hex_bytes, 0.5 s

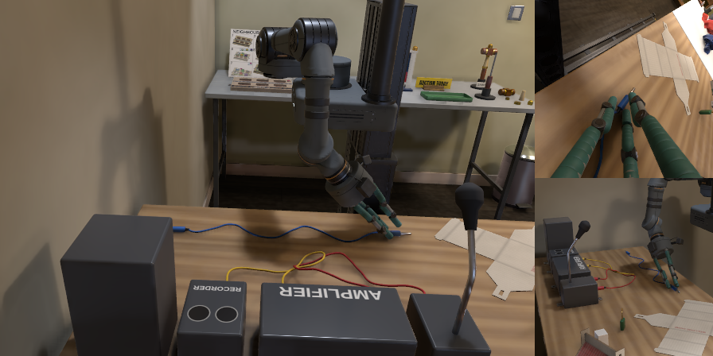R 333 565 940, 70 71 4, 71 -70 4, 28. Base. Camera 588, 2 43 90, 100 -5 0

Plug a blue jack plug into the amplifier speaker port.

8048047FF800800800FF5800800800
